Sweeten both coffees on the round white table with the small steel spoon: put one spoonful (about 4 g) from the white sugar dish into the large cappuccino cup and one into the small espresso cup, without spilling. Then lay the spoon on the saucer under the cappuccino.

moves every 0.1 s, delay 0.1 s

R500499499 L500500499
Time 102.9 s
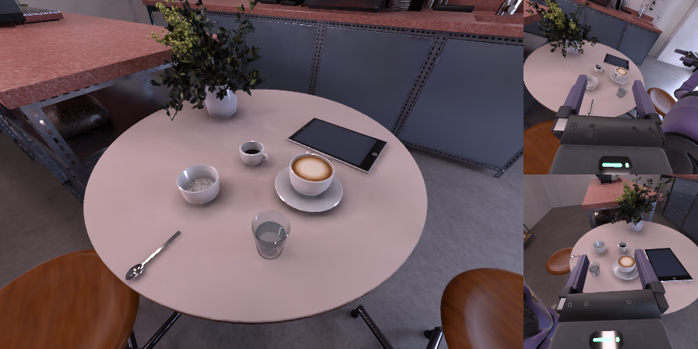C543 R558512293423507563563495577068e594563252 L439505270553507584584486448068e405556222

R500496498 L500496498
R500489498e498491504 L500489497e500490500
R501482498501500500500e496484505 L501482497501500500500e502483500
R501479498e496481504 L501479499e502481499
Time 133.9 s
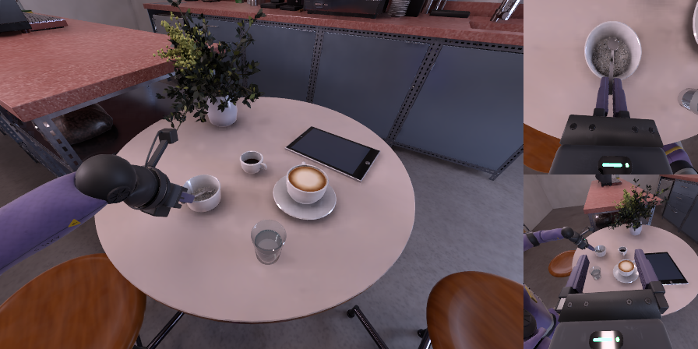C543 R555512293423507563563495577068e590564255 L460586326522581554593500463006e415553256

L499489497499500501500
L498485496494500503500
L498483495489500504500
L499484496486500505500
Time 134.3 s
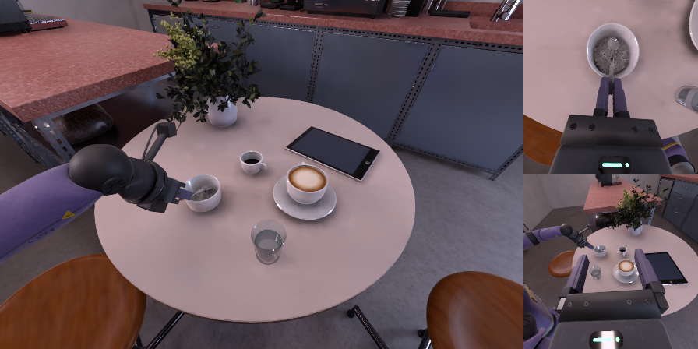C543 R555512293423507563563495577068e590564255 L460583325521583552593500463006e416550258

L499486497485500506500
L499488498485500506500
L500489498485500506500
L500489498485500506500
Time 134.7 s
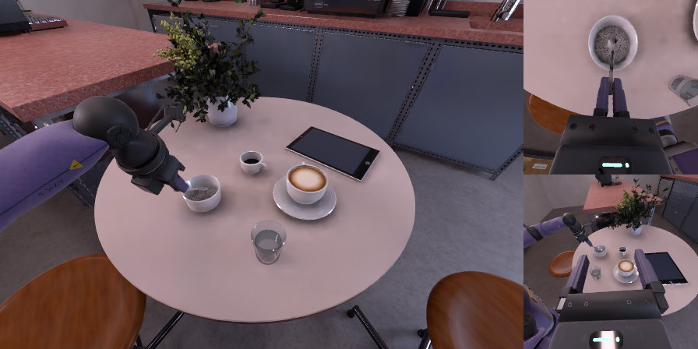C543 R555512293423507563563495577068e590564255 L459576324513593533593500463006e421544265

L500490498485500506500
L499491499485500506500
L500491500486501506500
L500493499489501505500
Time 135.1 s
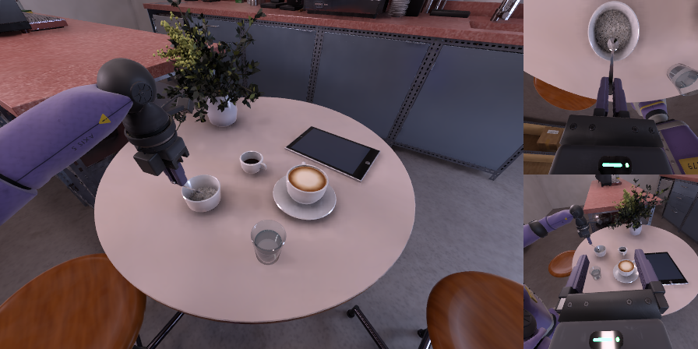C543 R555512293423507563563495577068e590564255 L460572324504600507593499463006e431537272

L500495499492500504500
hold
L499499498499500501500
hold
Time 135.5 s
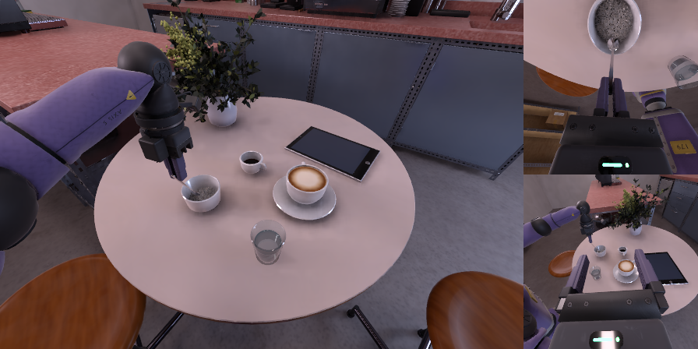C542 R559513294423507563563495577068e593564256 L463571326498600494593500462006e443535277

hold
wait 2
L499500497
hold
hold
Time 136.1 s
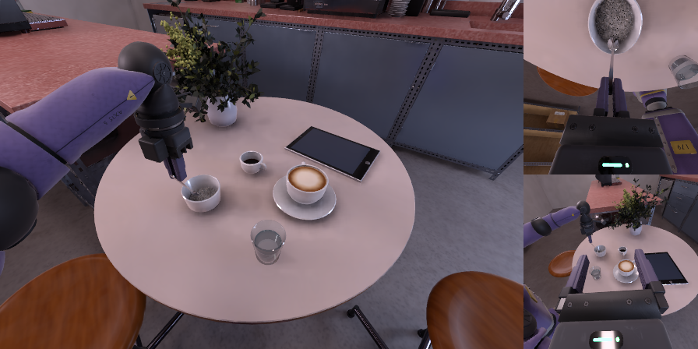C542 R559513294423507563563495577068e593564256 L463571326497600494593500462006e443535277

hold
L499506497
L499512496501501500500
L499515496502501500500
L499515497503500500500
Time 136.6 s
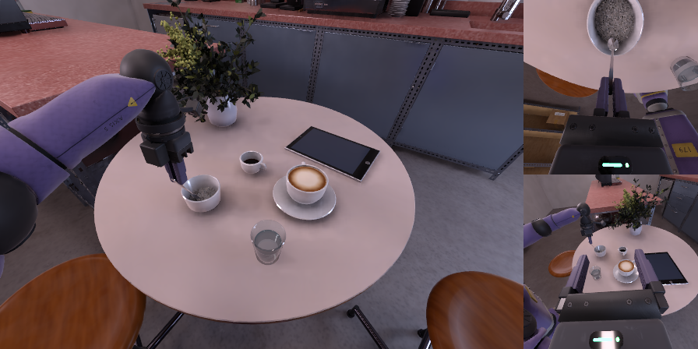C542 R559513294423507563563495577068e593564256 L463573325497600494592500462006e442537277

L499514498505500498500
L499511499508500497500
L499508498512500495500
L499507497514500494500
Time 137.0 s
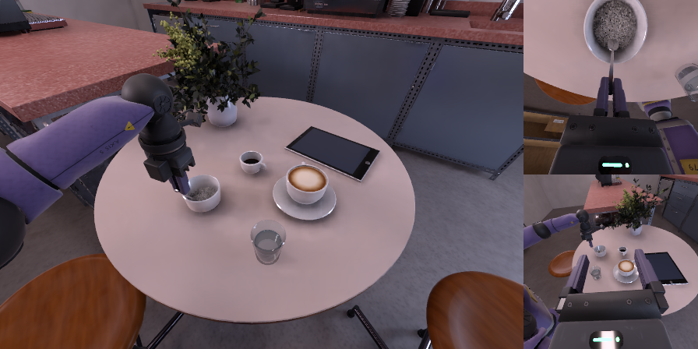C543 R555512293423507563563495578068e590563255 L459579324499600503592502462006e433540273

L499506497514500494500
L500506498513500494500
L501506500512500494500
L500505501512500495500
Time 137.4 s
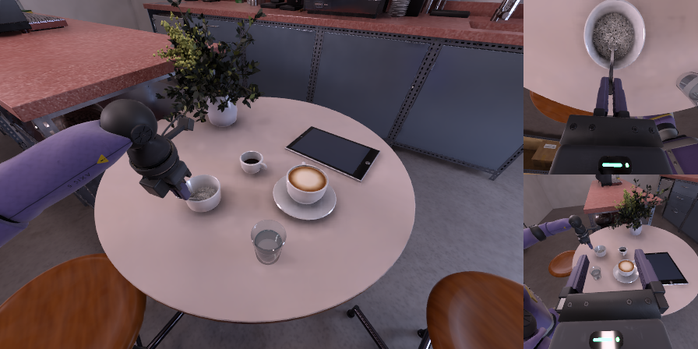C543 R555512293423507563563495578068e590563255 L460582324508597523592502462006e424545267

L500505502511500496500
L501505502510500496500
L501504502510500496500
L500503501511500495500
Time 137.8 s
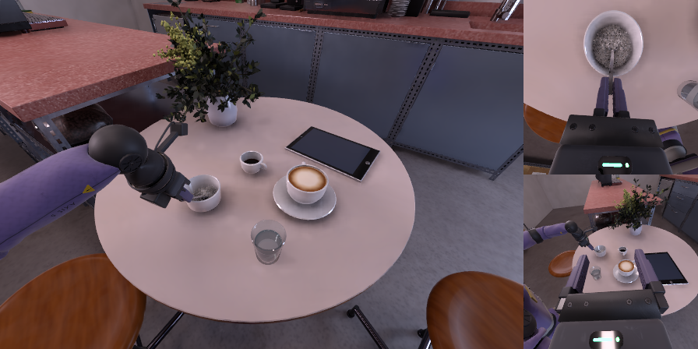C543 R555512293423507563563495578068e590564255 L460584325514592537593502462006e419549262

L499502500512500495500
L499500498513500495500
L499499496513500495500
L498499495512500495500
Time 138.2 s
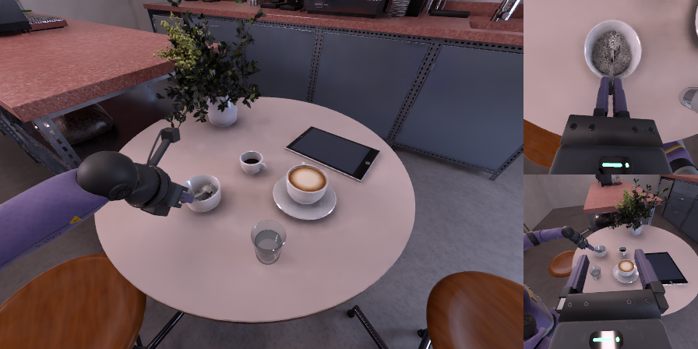C543 R555512293423507563563495578068e590564255 L460585325521581555593502462006e415552256

L498499496512500495500
L498499496511500495500
L498496494507500497500e494499490
L497492492503500499500
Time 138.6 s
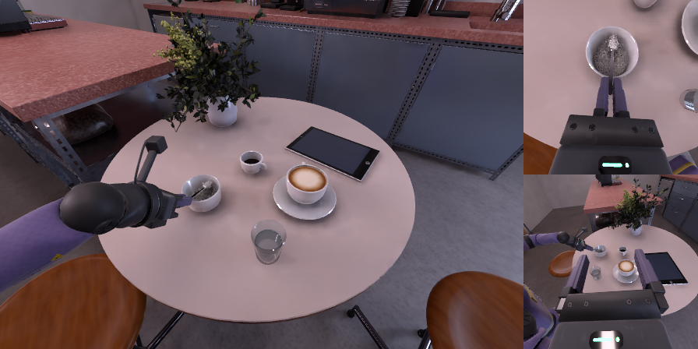C543 R555512293423507563563495578068e590564255 L460585324526570567593502463006e411556249

L497490492502500499500
L497491492504500498500
L497494492509500496500
L499496493513500495500
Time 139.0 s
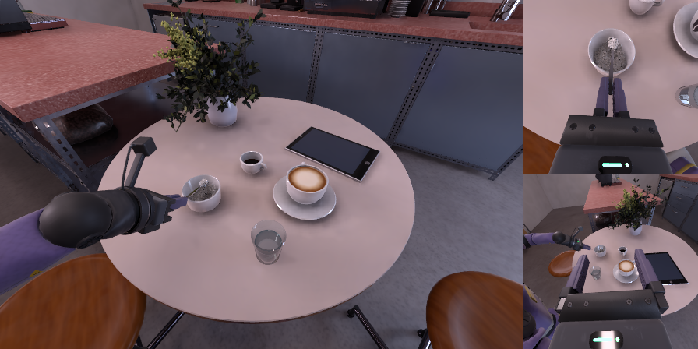C542 R559513294423507563563495577068e593565256 L462583323527565571593502463006e412555246

L505494495512502495500
L512491498510503496500
L519490500508504497500
L524490500505505498500
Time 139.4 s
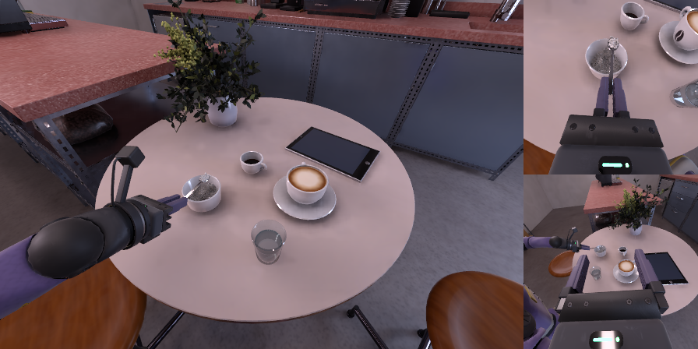C542 R559513294423507563563495577068e593565256 L464580321533549581592502461006e411558241

L528492501503506498500
L530495502502506499500
L530498501500506500500e513505521
L530499501500507500500e513503520
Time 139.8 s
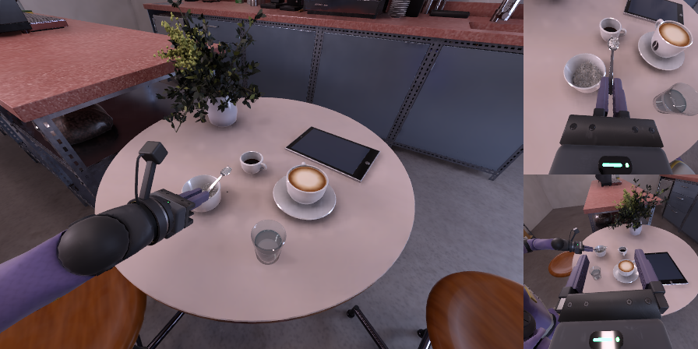C542 R559513294423507563563495577068e593565256 L476577322541543580589502454006e415562247

L530499501500507500500e515503520
L531499501499506500500
L531498502499506500500
L530498502500506500500
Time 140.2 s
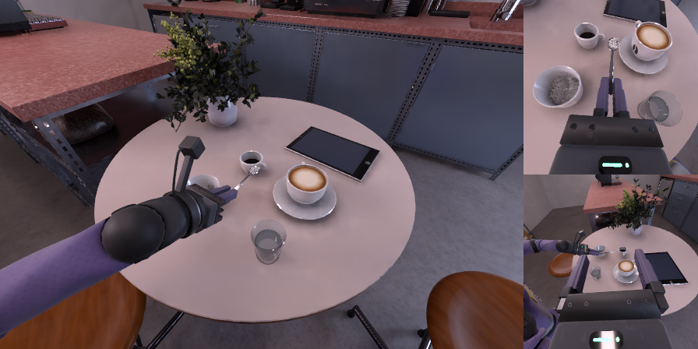C542 R559513294423507563563495577068e593564256 L488577323548544576584502446006e421563255

L530499502500507500500
L530499501499507500500
L528497501496506501500
L526496501492505503500
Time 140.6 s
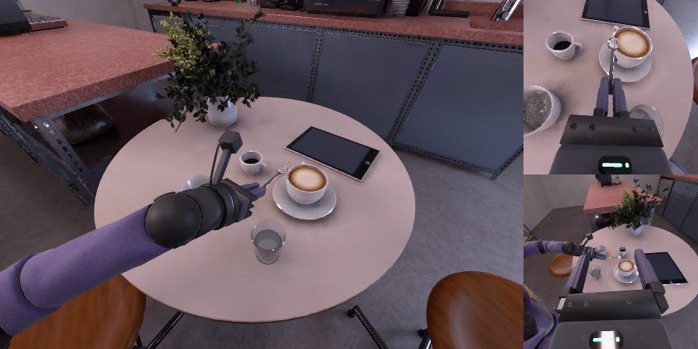C542 R559513294423507563563495577068e593564256 L504577324555545570578502437006e430564263

L521496501489504505500e520480522
L515495500488502505500e517480518
L509496499490501503500e513485512
L505497499494501502500
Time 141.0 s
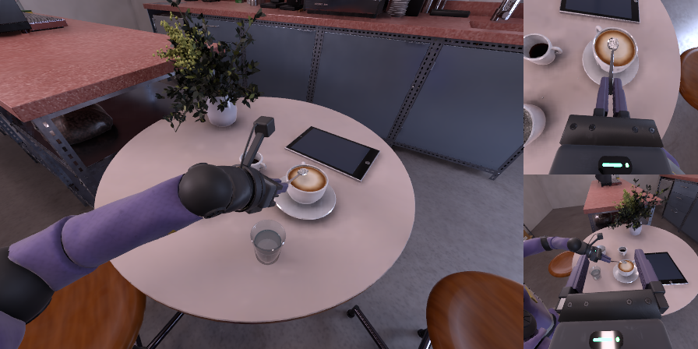C542 R558513294423507563563495577068e593564256 L513575325556557560574497433006e438557271

hold
hold
hold
hold
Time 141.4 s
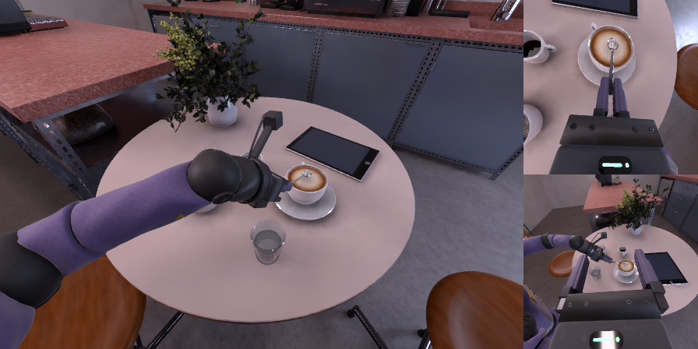C542 R558513294423507563563495577068e593565256 L515575325555563555574494433006e440555273

hold
L499499499
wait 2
L500497499496499499500
L501496499491497498500
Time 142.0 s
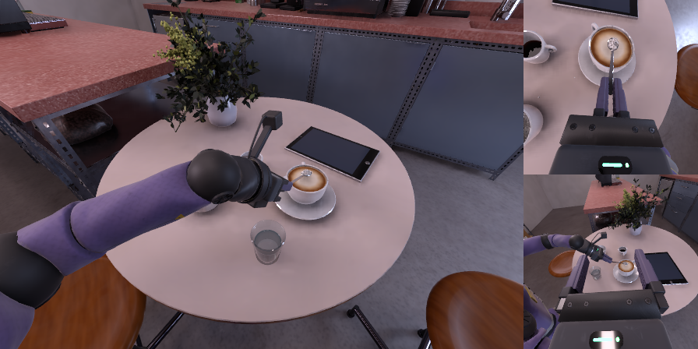C542 R558513294423507563563495577068e593565256 L515575326555563554574493433006e440555273

L501495499487495497500
L501494499485494497500
L501493499484494497500
L501494499484494496500
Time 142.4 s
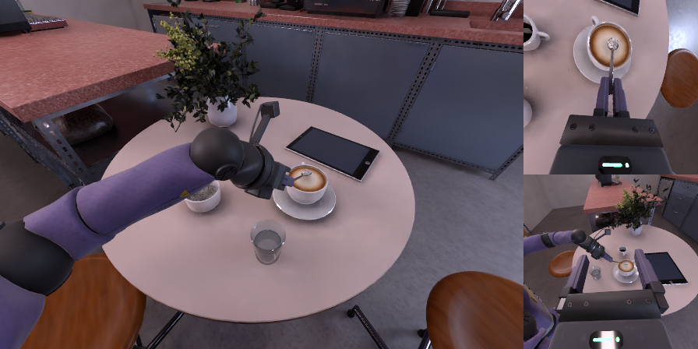C542 R558513294423507563563495577068e593565256 L515573326554571545578477442006e443552275

L501494500484494496500
L502494500484494497500
L502494500484494496500
L501494501485493496500
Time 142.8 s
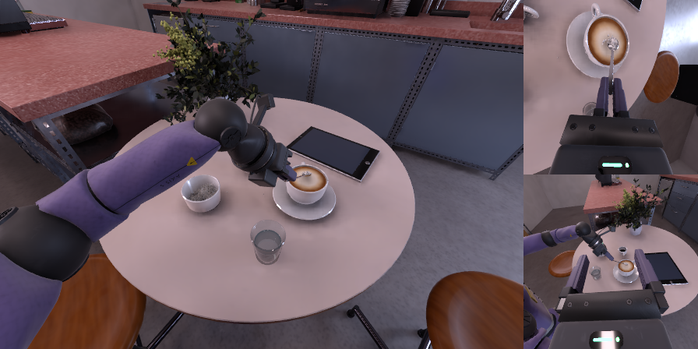C542 R558513294423507563563495577068e593565256 L516571326555577533581462455006e447549278

L501494501485492496500
L501495501485491496500
L501495502486491496500
L501495502486491497500
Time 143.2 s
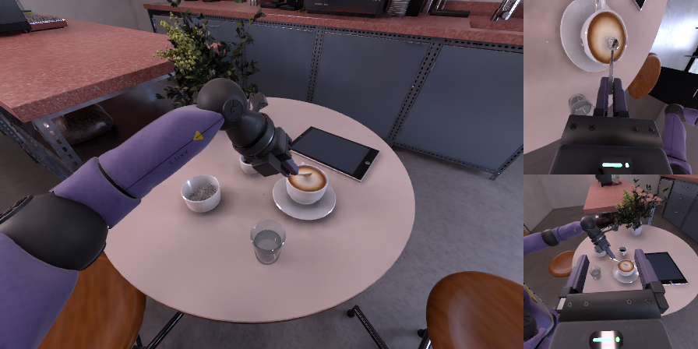C542 R558513294423507563563495577068e593565256 L517568327557580519582447478006e452547279

L502495501486490497500
L501494501487490497500
L498490501489492500500
L493486500492494504500
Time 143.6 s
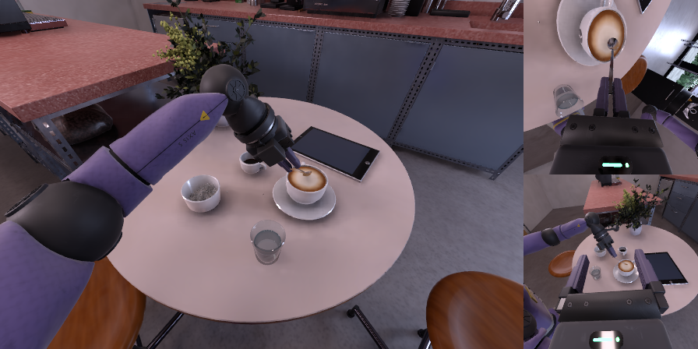C542 R558513294423507563563495577068e593565256 L518566329558581510581442501006e457544280

L481485498496497510500
L469487495499500515500
L461491494501501516500
L458494494501502516500
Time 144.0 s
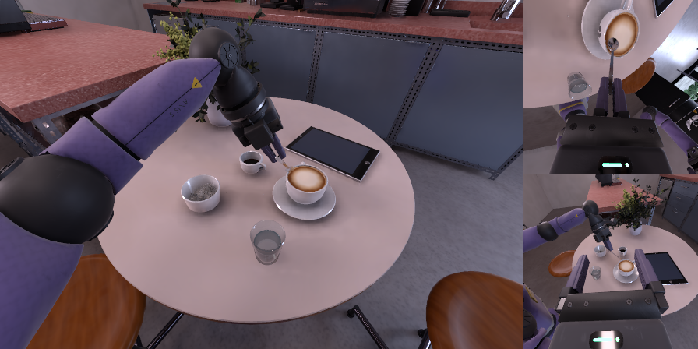C542 R558513294423507563563495577068e593565256 L508561328543590508590456507006e458536281

L457497493500502516500
L457500493500502516500
L457503493500502516500
L458504493500502516500
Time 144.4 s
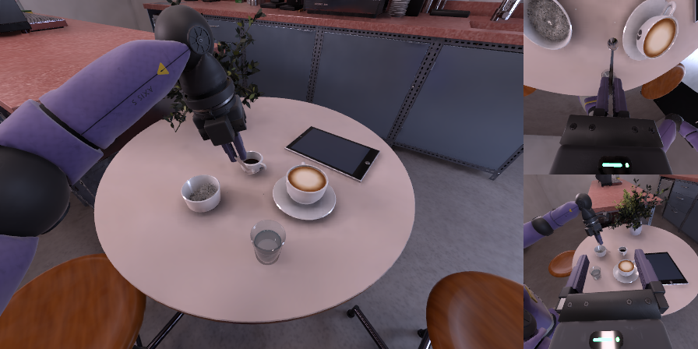C542 R558513294423507563563495577068e593565256 L490560327522597508597478505006e450532279

L459506494501502516500
L460508494501501516500
L464511494500501514500e486497494
L470514495500501512500
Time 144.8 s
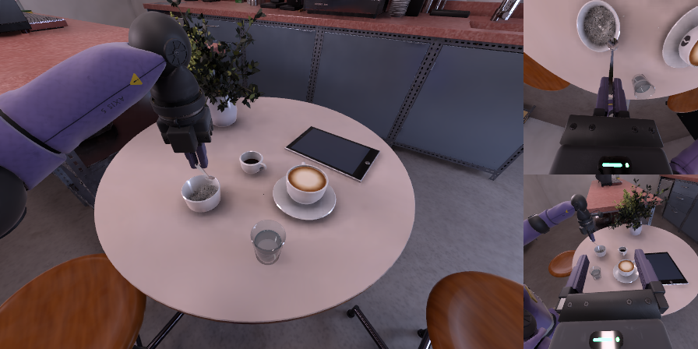C542 R558513294423507563563495577068e593565256 L475562325501600508600499503006e443531277

L479512496500501508500
L487509496500501505500
L493505497
hold
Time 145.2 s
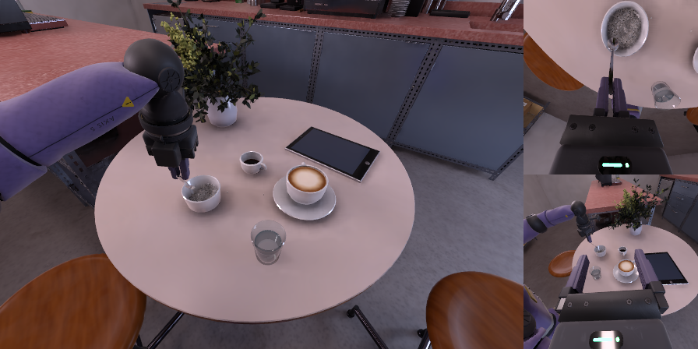C542 R559514294423507563563495577068e593565256 L466568324488599508599512502006e438532275

hold
hold
L500505499500499500500
L499513499
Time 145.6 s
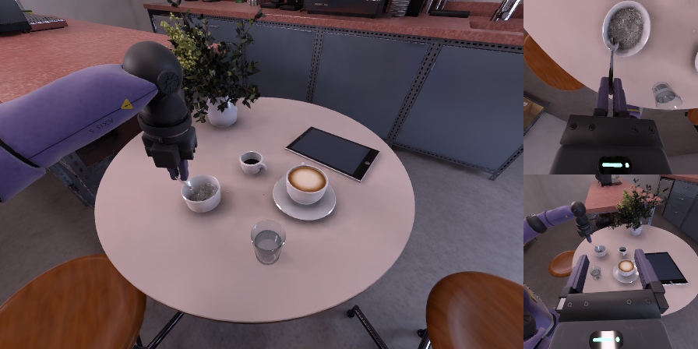C542 R559514294423507563563495577068e593565256 L465569324488599508599512502006e438532275

L498519499500498499500
L498522499500498498500
L498519500
L498513502
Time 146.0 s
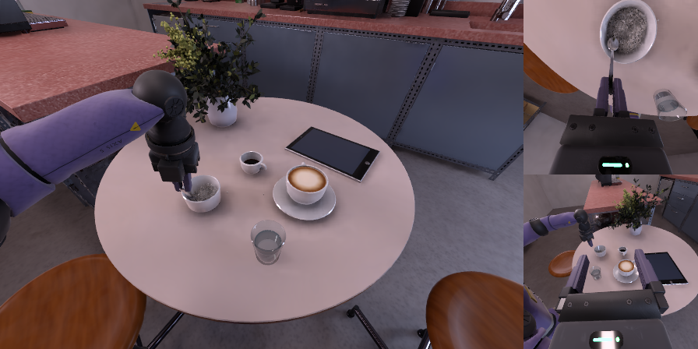C542 R558514294423507563563495577068e593565256 L465577324489599507599511504006e437536275

L498508502502504501500
L497506501505509502500
L496505500508512502500
L496505499510514502500
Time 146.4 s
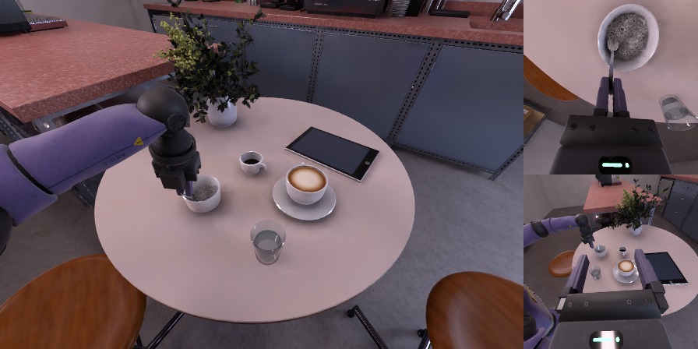C542 R559514294423507563563495577068e593565256 L464581325488598513599513496006e436539274

L496504499511514502500
L497504500511514501500
L499505500510514499500
L499504500509513498500
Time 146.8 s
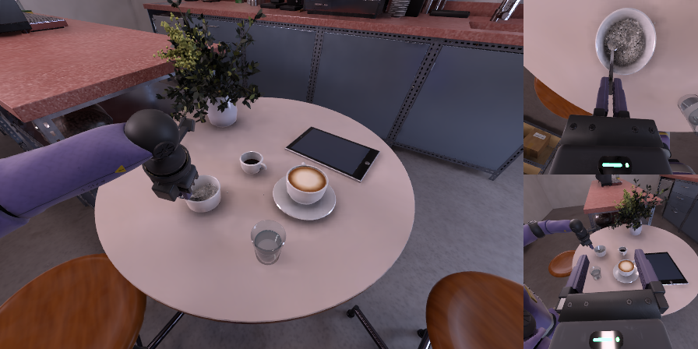C542 R559514294423507563563495577068e593565256 L463584326491594531596517477006e429541270

L499503501507511497500
L500503501506509494500
L500503501506504491500
L501503500506500489500
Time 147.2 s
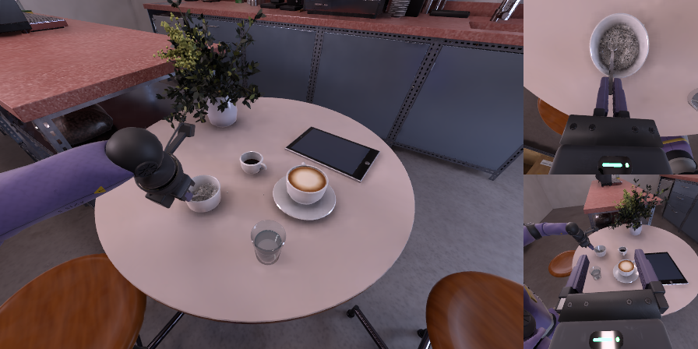C542 R559514294423507563563495577068e593565256 L463585327503591542593514465006e424543266

L501502500507498488500
L500501499509496487500
L499500498511496489500
L498500496512497492500
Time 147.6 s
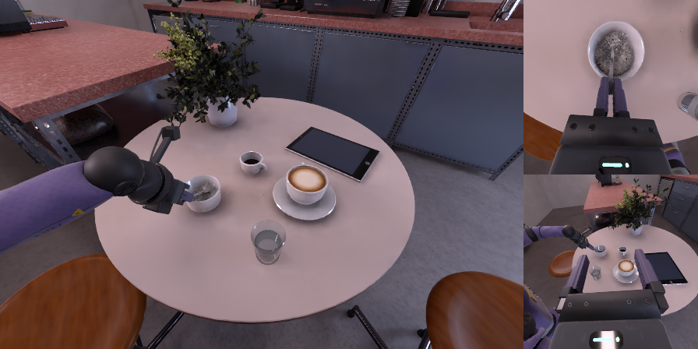C542 R559514294423507563563495577068e593565256 L463586327517583553595501469006e419547260

L498499495512499494500
L499499495512500496500
L499498495511500497500
L498496494508500497500
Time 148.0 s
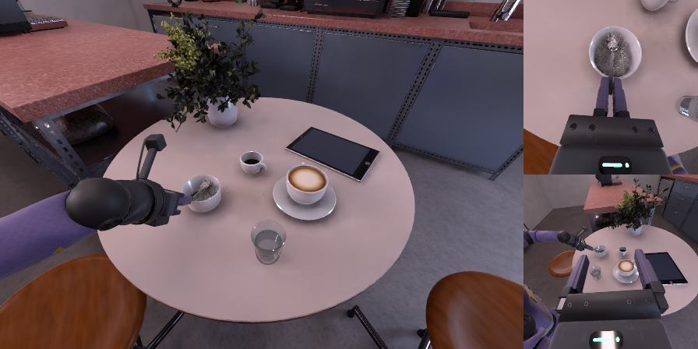C542 R559514294423507563563495577068e593565256 L463586326521572566596499471006e415551253

L498493493504500498500
L498491492502500499500
L497492492505500498500
L497494492509500497500
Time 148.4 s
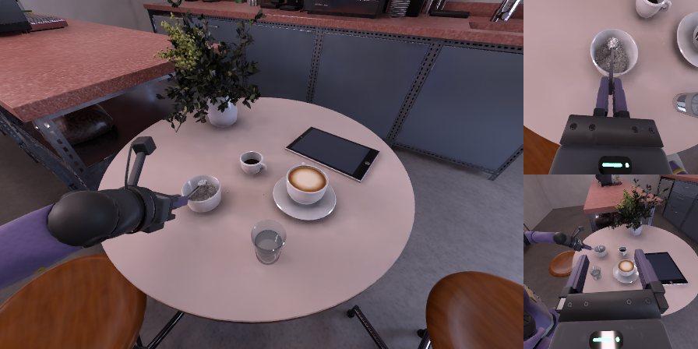C542 R559514294423507563563495577068e593565256 L462583323524565572596498470006e412552249

L498497492511500497500
L499499494510500497500
L499500497506500498500
hold
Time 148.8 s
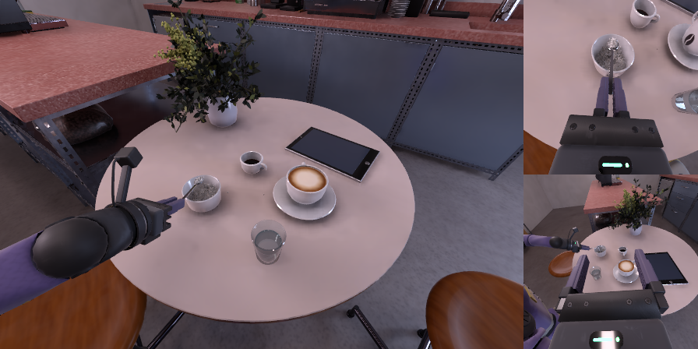C542 R559514294423507563563495577068e593565256 L462582321526553581595498470006e410554243

hold
hold
hold
hold
